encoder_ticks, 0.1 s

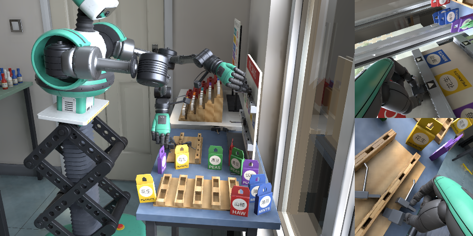R joints 94 2 -117 99 -95 86 4, 338 35 16, -2 25 -97, 7 -97 -25, 8, tips 15 31 125, 15 63 126, 6 44 74, -10 40 66, -22 39 60. L joints 77 30 -70 94 40 -36 -39, 653 -29 283, 91 -1 -43, 0 100 -1, 6, tips 15 -32 124, 15 -62 125, 7 -45 62, -10 -43 56, -22 -42 51. Torso joints 255. Base. Camera 527 -1213 583, -11 94 -33, 99 11 0
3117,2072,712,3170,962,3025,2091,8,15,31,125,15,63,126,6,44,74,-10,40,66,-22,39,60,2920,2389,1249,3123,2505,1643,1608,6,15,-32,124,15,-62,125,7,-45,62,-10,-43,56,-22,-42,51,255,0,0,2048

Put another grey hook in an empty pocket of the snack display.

3117,2073,712,3170,962,3025,2091,8,15,30,125,15,63,126,6,44,74,-10,41,65,-21,39,60,2912,2389,1248,3120,2498,1650,1609,0,17,-45,120,17,-50,121,7,-45,62,-10,-44,56,-22,-42,51,255,0,0,2048
